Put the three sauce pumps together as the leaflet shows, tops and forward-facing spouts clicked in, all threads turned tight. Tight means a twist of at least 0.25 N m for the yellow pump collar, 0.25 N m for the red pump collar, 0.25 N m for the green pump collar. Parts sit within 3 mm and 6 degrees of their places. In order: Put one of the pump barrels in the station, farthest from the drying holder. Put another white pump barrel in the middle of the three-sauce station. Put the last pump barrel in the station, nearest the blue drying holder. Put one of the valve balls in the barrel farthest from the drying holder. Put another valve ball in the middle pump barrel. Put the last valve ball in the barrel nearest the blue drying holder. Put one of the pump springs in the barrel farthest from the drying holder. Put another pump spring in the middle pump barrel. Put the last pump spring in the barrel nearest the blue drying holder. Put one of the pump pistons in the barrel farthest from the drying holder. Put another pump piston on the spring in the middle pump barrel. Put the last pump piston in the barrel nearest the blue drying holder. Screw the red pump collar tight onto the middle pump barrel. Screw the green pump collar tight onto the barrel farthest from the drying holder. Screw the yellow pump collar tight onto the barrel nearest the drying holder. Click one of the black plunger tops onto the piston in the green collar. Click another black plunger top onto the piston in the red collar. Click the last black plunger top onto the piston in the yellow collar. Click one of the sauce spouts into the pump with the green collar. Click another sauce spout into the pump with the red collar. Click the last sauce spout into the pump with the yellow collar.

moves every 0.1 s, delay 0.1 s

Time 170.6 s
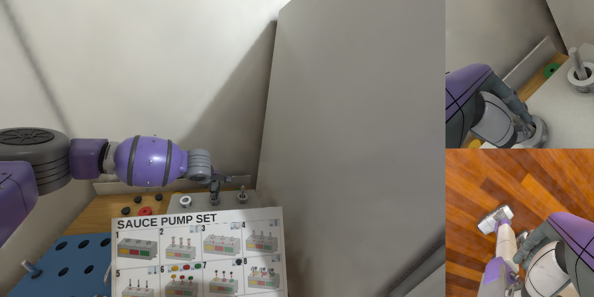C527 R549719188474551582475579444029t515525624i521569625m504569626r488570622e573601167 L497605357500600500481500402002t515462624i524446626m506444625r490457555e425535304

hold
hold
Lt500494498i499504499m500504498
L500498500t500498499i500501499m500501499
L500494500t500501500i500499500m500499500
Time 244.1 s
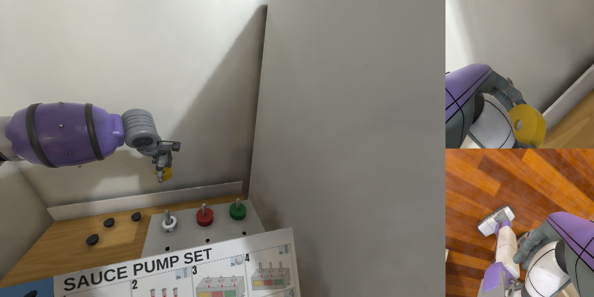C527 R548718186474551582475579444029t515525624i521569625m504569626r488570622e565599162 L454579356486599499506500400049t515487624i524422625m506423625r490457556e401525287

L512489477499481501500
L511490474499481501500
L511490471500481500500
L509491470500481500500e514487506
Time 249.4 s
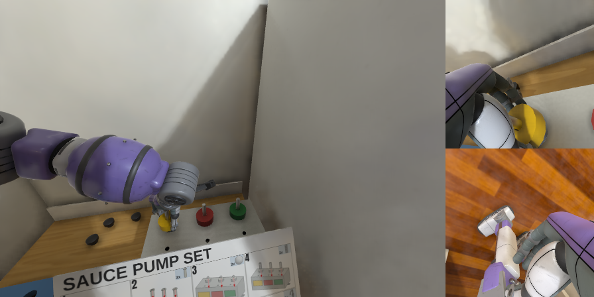C527 R548718186474551582475579444029t515525624i521569625m504569626r488570622e565599162 L463602327489599491565500424049t515486624i524422625m506422626r490457556e416526298

L500500500
hold
hold
hold
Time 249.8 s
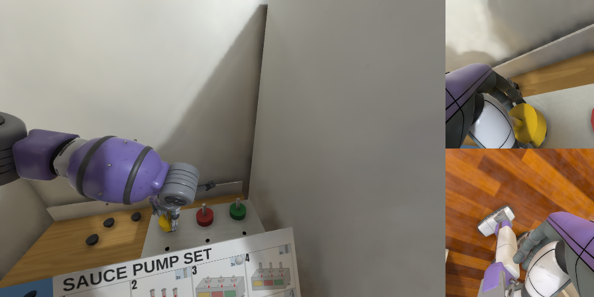C527 R548718186474551582475579444029t515525624i521569625m504569626r488570622e565599161 L463602327489599491565500424049t515486624i524422625m506422626r490457556e416527298

hold
hold
L500500499499523500500
L501501499499545500500
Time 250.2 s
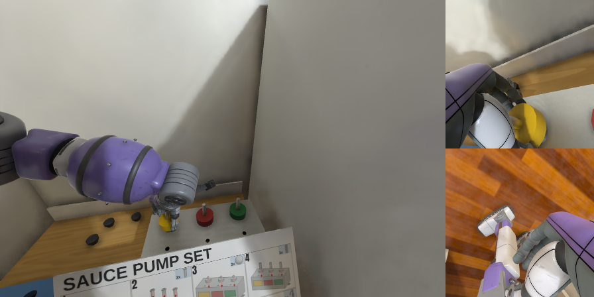C527 R548718186474551582475579444029t515525624i521569625m504569626r488570622e565599162 L463602328489599491563500422049t515486624i524422625m506422626r490457556e416526298

L501501498500556499500
L500501497500556499500e451516459
L500500497500557499500t500483497m500509497
L500500497500553499500
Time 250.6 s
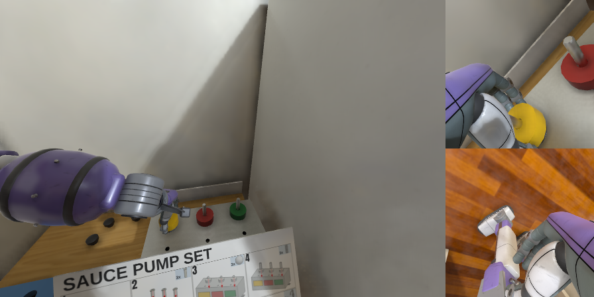C527 R548718186474551582475579444029t515525624i521569625m504569626r488570622e565599161 L463602327486599500489499401049t515485624i524421625m506422626r490457556e400530287

L500499498501534499500
hold
hold
hold
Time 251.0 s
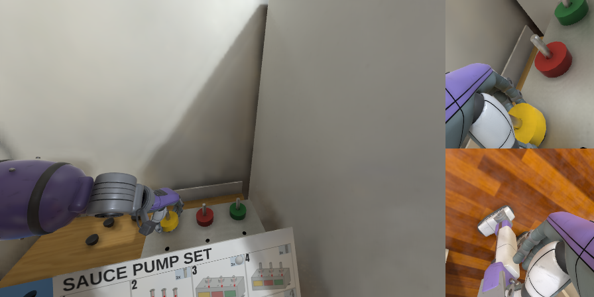C527 R548718186474551582475579444029t515525624i521569625m504569626r488570622e565599161 L463602327488599507451500413049t515485624i524421625m506422625r490457556e389534275

L500499501498500497500t500492499i500506499m500505499
L501499503497500495500t501500500i500500501m500501500
L502499506497500495500t500501500i500499500m500499500
L503499510497500495500i500497500m500497500
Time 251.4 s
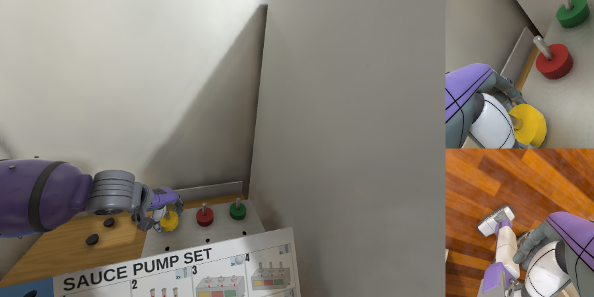C527 R548718186474551582475579444029t515525624i521569625m504569626r488570622e565599162 L464602328492600504451500413051t515489624i524422626m506423625r490457556e389534274

L498500517497500494500t500499500i500497500m500496500
L493500524497500494500t500497500i500496500m500496500
L494500528t499497500i500492500m500492500r500501504
L502499528m500492500r500502506
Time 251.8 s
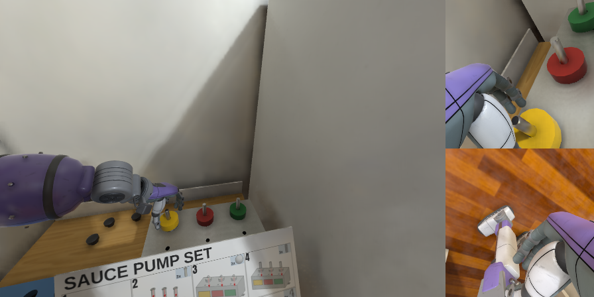C527 R548718186474550582475579444029t515525624i521569625m504569626r488570622e565599162 L462602335499600500451499413067t513500624i524418626m506418625r490457556e389534275

L512500523t504494501r500503507
L518500516t508494501m501497500r500501505
L523500507t510494501r500500504
L524500499t512496501i499499500
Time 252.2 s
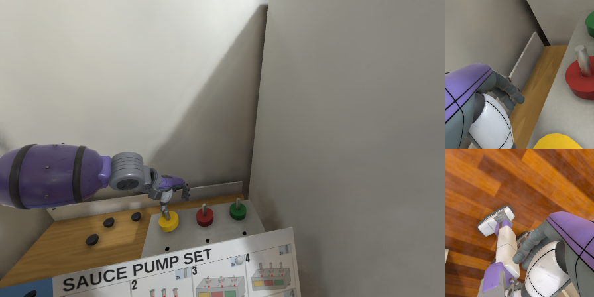C527 R548718186474551582475579444029t515525624i521569625m504569626r488570622e565599161 L466602343500600500450500413068t507494624i524411626m506411625r490460564e394533280

L523501490t514501501r500500502
L517501483t513507501
L508502477t508510500
L500502476t504511500
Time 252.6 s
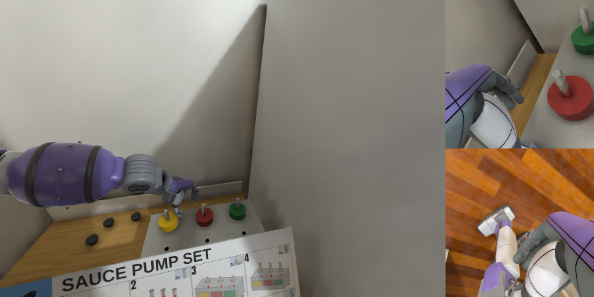C527 R548718186474551582475579444029t515525624i521569625m504569626r488570622e565599161 L474602339500600500450500413061t521486625i523411626m507410625r490460566e397532285

L491502479t499513500
L484502483t496511500
L479502491t494509499
L476501499t493506499e486501482
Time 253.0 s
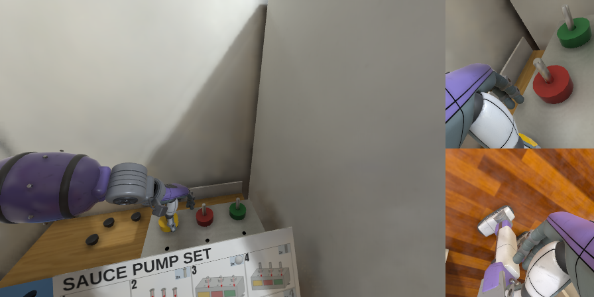C527 R548718186474550582475579444029t515525624i521569625m504569626r488570622e565599162 L471602331500600500451500413072t525498625i523411626m507410625r490460566e393534280

L478501509t491502499
L483501516t490498500
L491501522t489494500
L499501525t491490500
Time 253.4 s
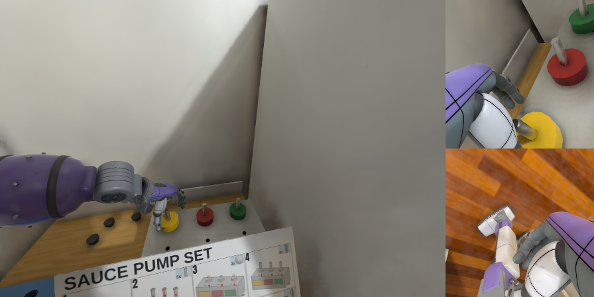C527 R548718186474550582475579444029t515525624i521569625m504569626r488570622e565599162 L463603335500600500451500413081t517506623i523411626m507410625r490460566e389535275

L510501523t496489500
L517500516t502490501
L522500508t506493501
L523500500t509495501
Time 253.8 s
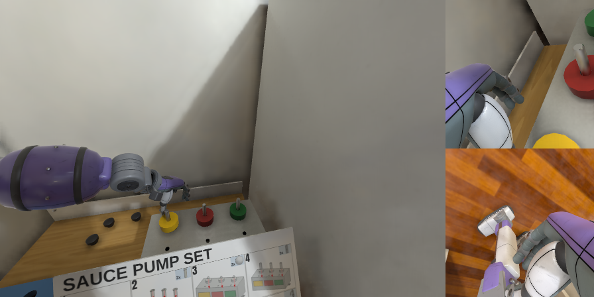C527 R548718186474551582475579444029t515525624i521569625m504569626r488570622e565599161 L467603343500600500450500413070t504495623i523411626m507410625r490460566e394533280

L521502490t512499501e510497511
L517502483t513504501
L509502478t512509501
L500503475t509512501
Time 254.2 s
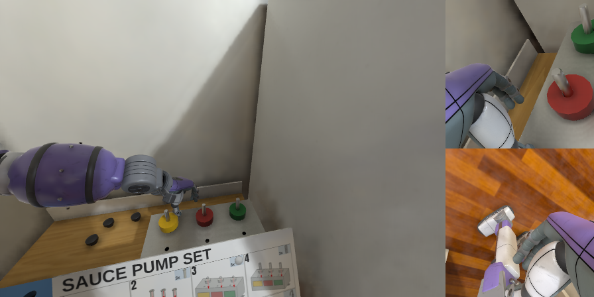C527 R548718186474551582475579444029t515525624i521569625m504569626r488570622e565599161 L474603339500600500450500413059t515485624i523411626m507410625r490460566e398532285

L490503478t503514500
L483502483t498514500
L478502491t494512499
L477502499t493508499
